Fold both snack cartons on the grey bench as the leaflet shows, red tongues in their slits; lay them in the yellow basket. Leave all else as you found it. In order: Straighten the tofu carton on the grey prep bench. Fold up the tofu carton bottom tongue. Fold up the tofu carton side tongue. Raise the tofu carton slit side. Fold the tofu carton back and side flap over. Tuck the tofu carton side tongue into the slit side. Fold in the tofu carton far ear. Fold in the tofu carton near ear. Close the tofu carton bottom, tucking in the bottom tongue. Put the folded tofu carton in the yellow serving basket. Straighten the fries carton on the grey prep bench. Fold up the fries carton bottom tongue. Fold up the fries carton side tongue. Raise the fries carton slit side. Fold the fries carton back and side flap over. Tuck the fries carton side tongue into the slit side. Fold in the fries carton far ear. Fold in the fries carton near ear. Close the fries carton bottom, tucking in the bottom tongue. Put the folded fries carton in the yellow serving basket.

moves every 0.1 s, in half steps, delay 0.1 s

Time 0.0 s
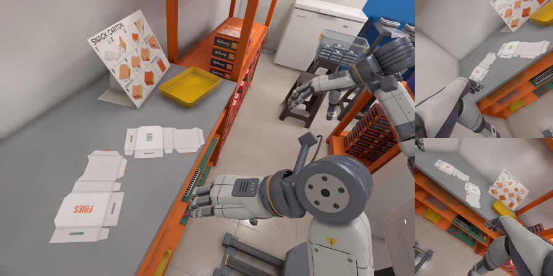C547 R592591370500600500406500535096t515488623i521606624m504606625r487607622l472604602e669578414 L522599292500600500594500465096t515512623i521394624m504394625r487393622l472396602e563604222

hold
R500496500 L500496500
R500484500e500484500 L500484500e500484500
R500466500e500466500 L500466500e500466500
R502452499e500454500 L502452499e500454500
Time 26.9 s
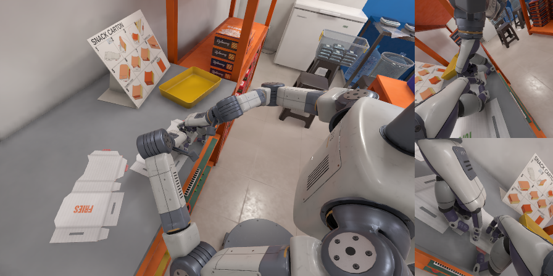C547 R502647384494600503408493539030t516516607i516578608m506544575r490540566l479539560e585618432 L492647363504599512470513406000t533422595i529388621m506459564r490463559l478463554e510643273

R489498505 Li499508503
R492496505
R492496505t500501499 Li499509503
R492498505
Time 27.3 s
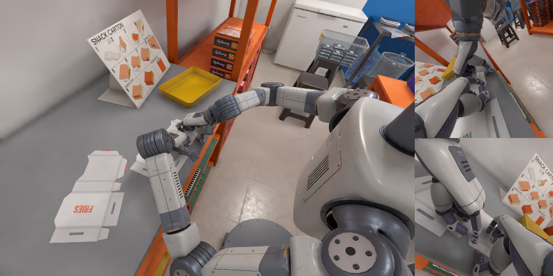C547 R500646384494600503408493539031t516515608i516578608m506544575r490540566l479539560e584618431 L492647363504599512470513406000t533422595i529389621m506459564r490463559l478463554e510643273

R490500506t499502499
R487504506 Li500509503
R487506506
R489506505 Li500510503
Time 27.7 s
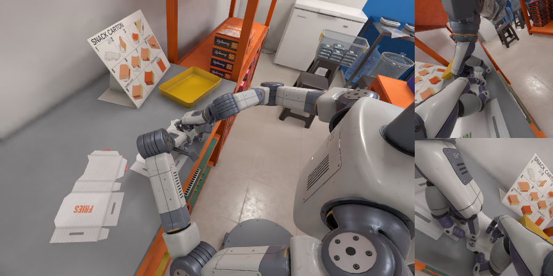C547 R499646385494600503408493539029t516517607i516578608m506544575r490540566l479539560e583617431 L492647363504599512470513406000t533422595i529389621m506459564r490463559l478463554e510643273

R493508504
R497508502
R498504501t500499500
R498496501
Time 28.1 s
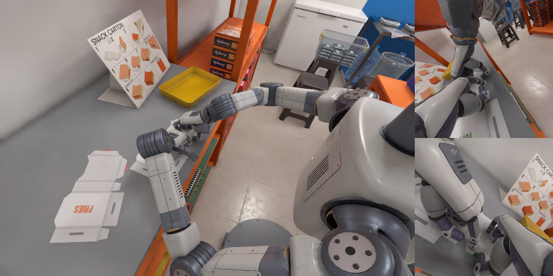C547 R497647385494600503408493539029t515517606i516578608m506544575r490540566l479539560e583618431 L492647363504599512470513406000t533422595i529389621m506459564r490463559l478463554e510643273

R498482501 Li499511504
R497474507500494500500
R496480512500486500500
R494488520500476500500
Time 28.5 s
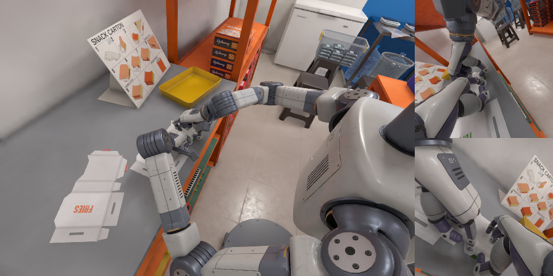C547 R497644386494600503408493538030t515516607i516578608m506544575r490540566l479539560e582616431 L492647363504599512470513406000t533422595i529389621m506459564r490463559l478463554e510643273

R495490527500466500500
R494492525500462500500e534474528 L500512500
R496496519500462500500 L499500503i499511503
R495498515498460501500 L500488504i499511503
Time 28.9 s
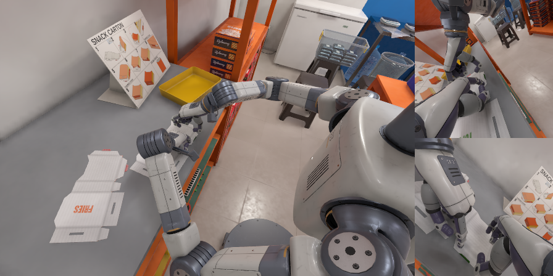C547 R497641389493600502402493520030t515516607i516578608m506544575r490540566l479539560e588612436 L492647363504599512470513406000t533422595i529390621m506459564r490463559l478463554e510643273

R497500514497460499500 L499478503
R497500511500462500500 L503474505496496500500i499506501
R498500508500462500500 L511478514498490501500i500495499e483484503
R499500510500462500500 L517486523498482501500i501490497e488488500
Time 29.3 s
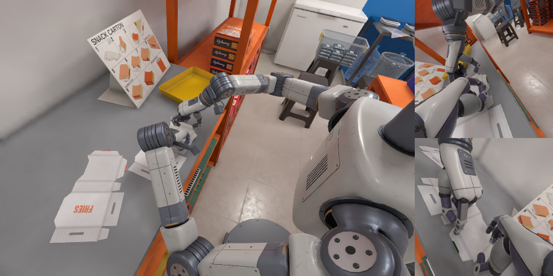C547 R496641393493600500401493488030t515516607i516578608m506544575r490540566l479539560e592609439 L492643364503600509471510405000t533422595i528401624m506459564r490463559l478463554e508641276

R499500510498462501500 L520490528498470501500i501490497e500498507
R498500508498462501500 L521492529500464500500e504502507
R499500510500460500500 L520498528500462500500e497498499
R497500511500460500500 L515500524500460500500e499498503
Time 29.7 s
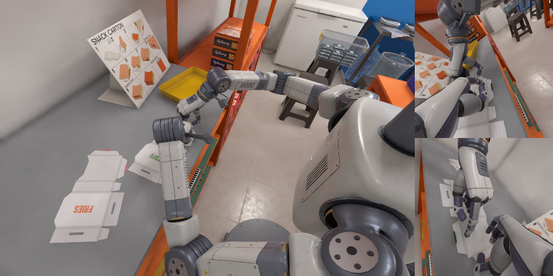C547 R495641394494600497408493462030t515516607i516578608m506544575r490540566l479539560e594607440 L496640370501600508489508401000t533422595i529391621m506459564r490463559l478463554e507639276

R496502509500460500500 L516500521500460500500e498496504
R496500509500460500500 L518500524502460499500e495494508
R498500508500460500500 L515500524501462502500e489486509
R497502511500462500500 L517500523500462500500e493488519
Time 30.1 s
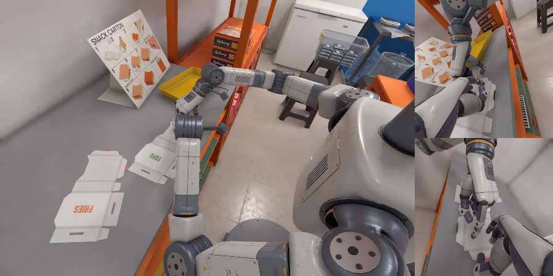C547 R495641396495600496423493437030t515516607i516578608m506544575r490540566l479539560e591607440 L499640374499600508518508402000t533422595i529390621m506459564r490463559l478463554e506638277

R497504511500462500500 L517500523500460500500e504496528
R496508517500462500500 L517500523500460500500
R495514522500462500500 L518500524500462500500
R496516524502466499500 L518502524500462500500e516500544
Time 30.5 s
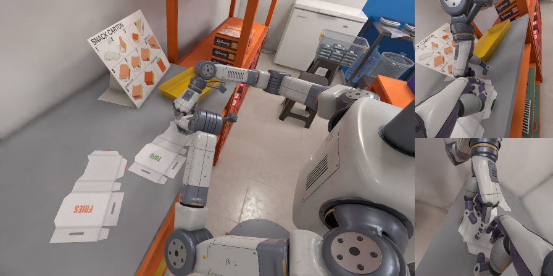C547 R494642399496600494443493418030t515516607i516578608m506544575r490540566l479539560e586607437 L502640379496600508545509411000t533422595i529390621m506459564r490463559l478463554e507637283

R496514519500474500500 L518506529500462500500e508488542
R499508513500484500500 L518510529500466500500e507486541
L520514528498474501500e513492539
L516510521500484500500
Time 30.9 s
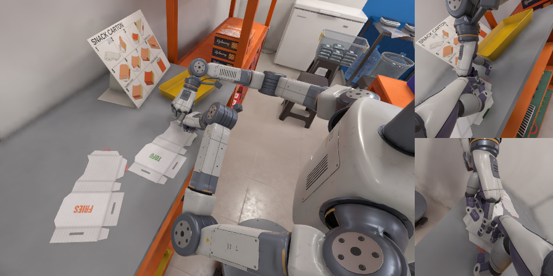C547 R494644403497600493460493409030t515516607i516578608m506544575r490540566l479539560e582608435 L506641385495600507567508426000t533422595i529390621m506459564r490463559l478463554e509636292

R500500500 L509506511
hold
L500500500
hold
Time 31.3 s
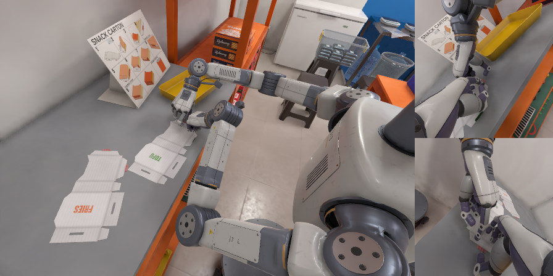C547 R494644403497600494461493408030t515516607i516578608m506544575r490540566l479539560e581607435 L508643388494600506572508431000t533422595i529390621m506459564r490463559l478463554e511636296

L500500500
R497502495 L498506494
R494504490 L495512489499502503500
R495512492 L495520489
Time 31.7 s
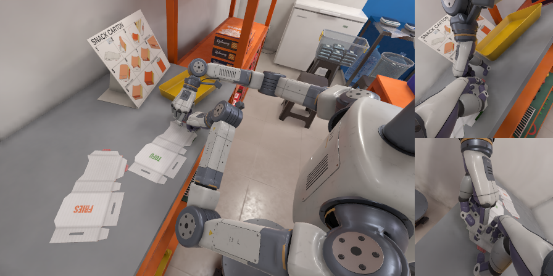C547 R493645402497600494461493408030t515516607i516578608m506544575r490540566l479539560e581608435 L508643387494600506572509431000t533422595i529390621m506459564r490463559l478463554e511636295

R498518497 L497524495500500500500
R499516498 L500524500
R498510497 L500522500
R495508492
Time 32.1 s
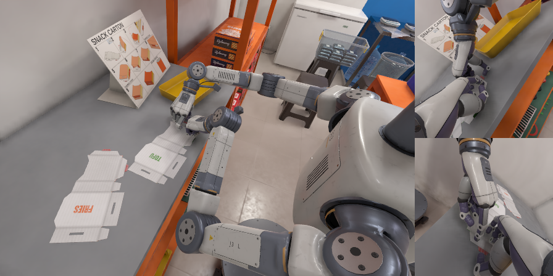C547 R493647401497600494461493408030t515516607i516578608m506544575r490540566l479539560e581609434 L507647386493599508571511431000t533422595i528389621m506459564r490463559l478463554e511638292

R494506490 L498518501
R495504492
R497502495t501500500 Li501503502
R497498495
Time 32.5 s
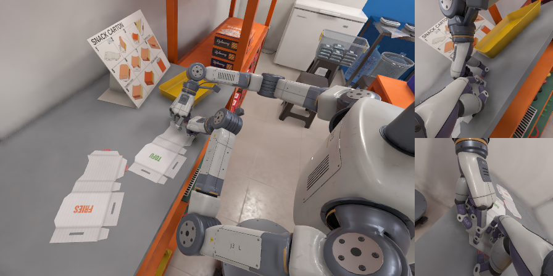C547 R492647400497600494460494408031t515515607i516578608m506544575r490540566l479539560e580609433 L508647386492599509571512431000t533422595i528388620m506459564r490463559l478463554e512639291

R498494497 Li502504502
R498492497
R496492498t501502499 Li502504502
R500496504 Li502505502
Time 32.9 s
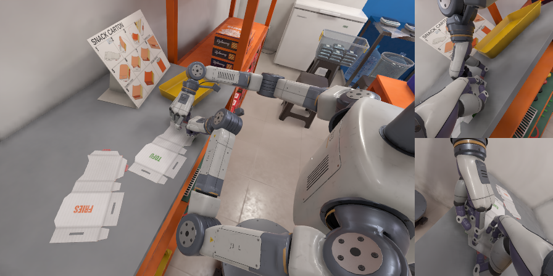C547 R492646399497600494460493408031t516515608i516578608m506544575r490540566l479539560e580609433 L508647386492599509571512431000t533422595i528388621m506459564r490463559l478463554e512639291

R502500511t500502499
R503508512 Li502506502
R500514507t499500500
R497514499 Li502505502
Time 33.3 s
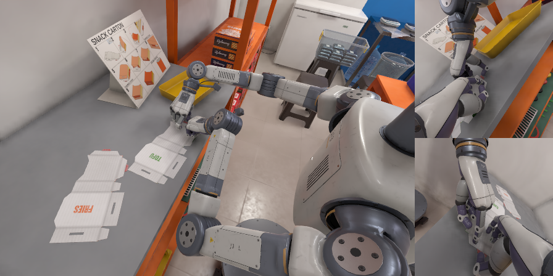C547 R493646400497600494461493408029t516517607i516578608m506544575r490540566l479539560e580609434 L507647386492599509571513431000t533422595i529389621m506459564r490463559l478463554e512639291

R493508493t500499500
R495500492 Li501506502
R496496493 Li501505502
R496496493
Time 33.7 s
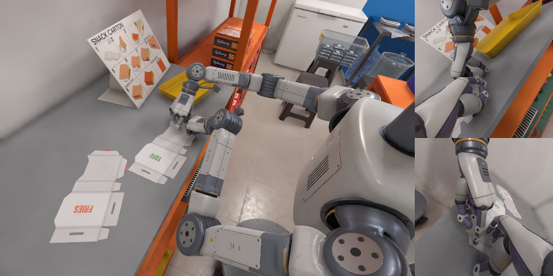C547 R492647400497600494460493408031t516515607i516578608m506544575r490540566l479539560e580609433 L507647386492599509572513431000t533422595i529389621m506459564r490463559l478463554e512639291

R496498493 Li501506502
R495500492t500501500
R495502492
R494506490 Li501507502
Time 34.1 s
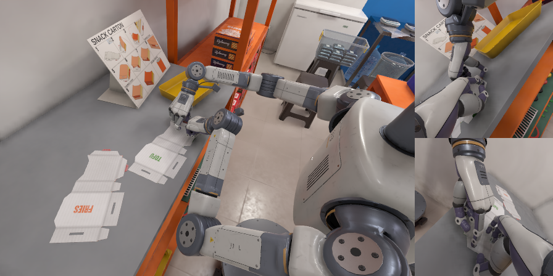C547 R492646398497600494460493408031t516515607i516578608m506544575r490540566l479539560e579609433 L507647386492599509572513431000t533422595i529389621m506459564r490463559l478463554e512639291

R494506490
R496508493
R496510498 Li501508502
hold
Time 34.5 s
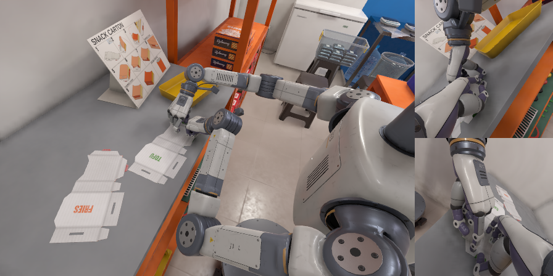C547 R491647396497600494461493408030t516516607i516578608m506544575r490540566l479539560e578609432 L507647386492599509571513431000t533422595i529389621m506459564r490463559l478463554e512639291

R498502501 Li501508503
R498490501 Li501507503
R498478501 L498514501
R498480504 L497504502i501509503
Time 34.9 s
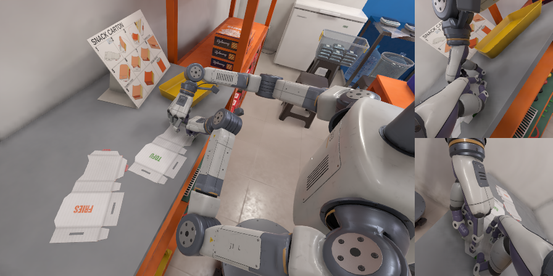C547 R491645396497600494461493408030t516516607i516578608m506544575r490540566l479539560e578609432 L507647386492599509571513431000t533422595i529389621m506459564r490463559l478463554e512639291

R498492504 L495492503i500509503
L498480504i500508503
R498498497 L500474500
R495490477502498499500e489488497 L499472484497502499500i499499500
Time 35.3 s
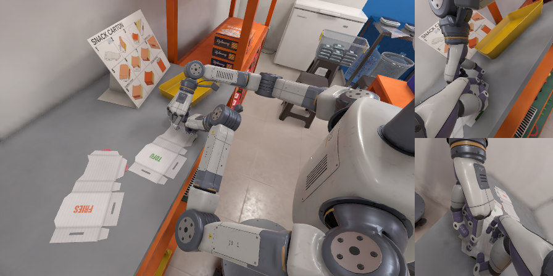C547 R491644396497600494461493408030t516516607i516578608m506544575r490540566l479539560e578608433 L507644386493600507572510431000t533422595i530397624m506459564r490463559l478463554e511637293

R489486453503496498500 L494478464500504500500i499494498e479492473
R480488427506494498500 L486488433504508502500i499493498e458488430
R476494409508492497500 L482498407505512504500e457494395
R475498400511490495500 L482502393506514506500i500498499e473504375
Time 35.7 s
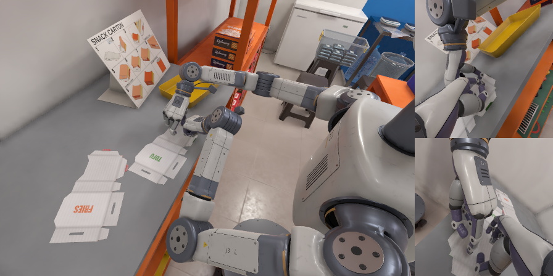C547 R488641385499600497464496407030t516516607i516578608m506544575r490540566l479539560e573606430 L505640377492599508568512428000t533422595i529391622m506459564r490463559l478463554e506635287

R476498406512492497500 L485506398505514504500
R485498439506494498500 L491504433504510502500
hold
hold
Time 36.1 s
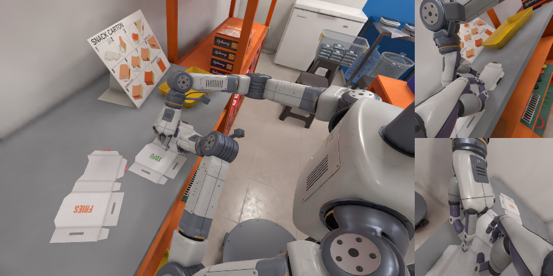C547 R484641370501600503468503405030t516516607i516578608m506544575r490540566l479539560e562605422 L502641359490599513562516423000t533422595i529390621m506459564r490463559l478463554e503636264

hold
hold
hold
hold
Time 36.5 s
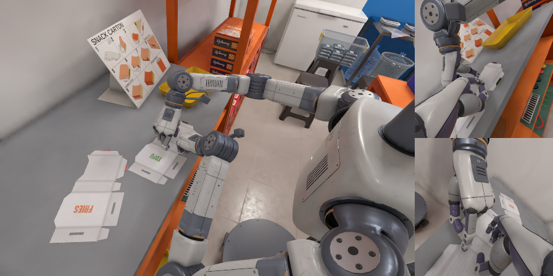C547 R484641370501600502469503405030t516516607i516578608m506544575r490540566l479539560e562605422 L502641360490599513562516423000t533422595i529390621m506459564r490463559l478463554e503636264

Le524528511
Le551554525
Le568564533
Le573560537
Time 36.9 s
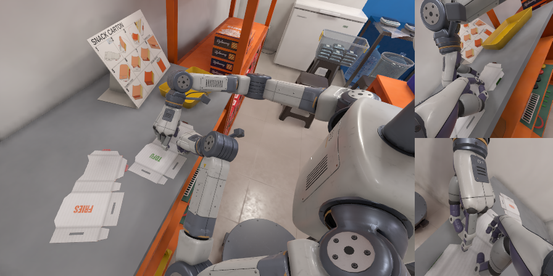C547 R484641370501600502469502405030t516516607i516578608m506544575r490540566l479539560e562605422 L502641360491599512562516423000t533422595i529390621m506459564r490463559l478463554e508642266

Le578554541
Le580548544
Le578538545
Le552524531
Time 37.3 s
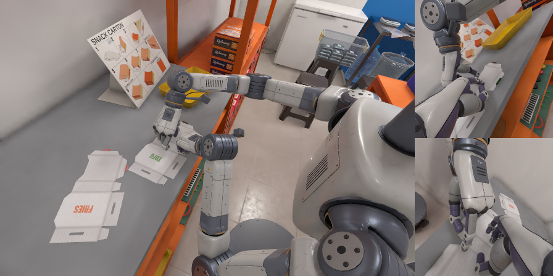C547 R484641370501600502469502405030t516516607i516578608m506544575r490540566l479539560e562605422 L502641360491599513562516423000t533422595i529390621m506459564r490463559l478463554e524653274

L500500500
hold
hold
hold
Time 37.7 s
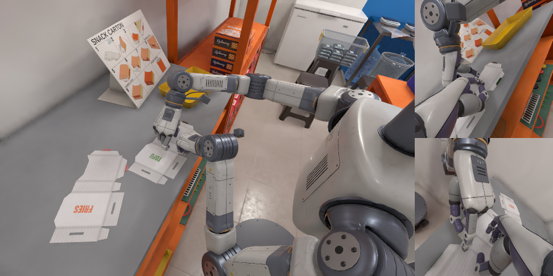C547 R484641370501600502469502405030t516516607i516578608m506544575r490540566l479539560e562605422 L502641360490599512562516423000t533422595i529390621m506459564r490463559l478463554e530656278

R488500458506496498500 L493502455502506503500e478498436
R478500417511492498500 L487506411505512504500e479500381
R471498390512490497500 L480508385508514505500e497502360
R472498395512490497500 L484510392508514505500
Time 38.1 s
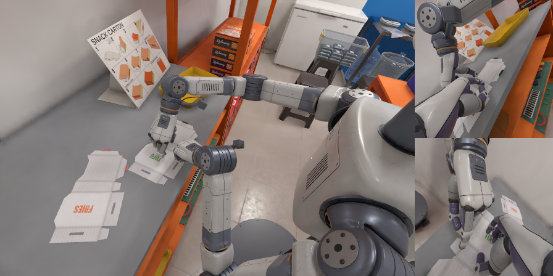C547 R481641360502600507472507404030t516516607i516578608m506544575r490540566l479539560e557603417 L500642349489598515557519420000t533422595i529390621m506459564r490463559l478463554e528656267

R475502404511492498500 L489514419505512504500
R477508411511492498500 L492516446
R481516429506494498500 L495512473
R487520454
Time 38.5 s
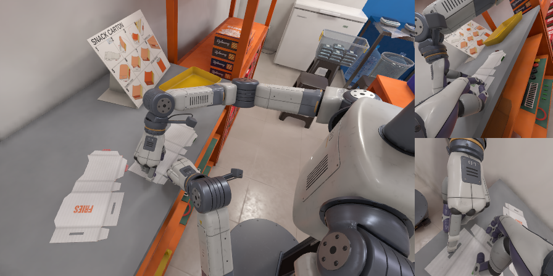C547 R476642340503599515478515404030t516516607i516578608m506544575r490540566l479539560e545600402 L498645333488597519552523417000t533422595i529390621m506459564r490463559l478463554e532656244

R495514482500500500500
R500506496
hold
hold
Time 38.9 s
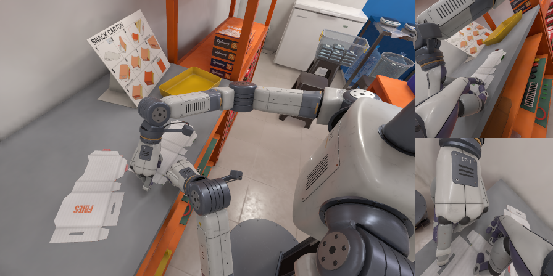C547 R475644336504599515479516404030t516516607i516578608m506544575r490540566l479539560e543601396 L498645333488597519552522417000t533422595i529390621m506459564r490463559l478463554e532656242

hold
R503500501 L501508497500502500500
R503504501 L501514494
R501510502 L501520497
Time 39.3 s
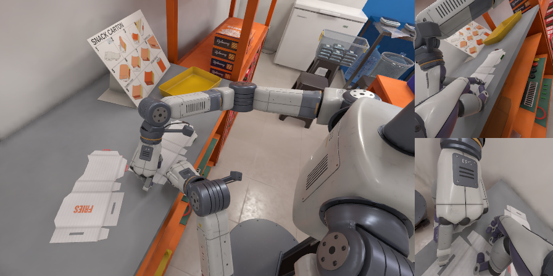C547 R475644336503599515479516404030t516516607i516578608m506544575r490540566l479539560e543601396 L498646333488597519551522417000t533422595i529390621m506459564r490463559l478463554e532656242

R500516504 L500524500
R500516507 L500522500
R503512508 L499520498
R504508514 L500518500
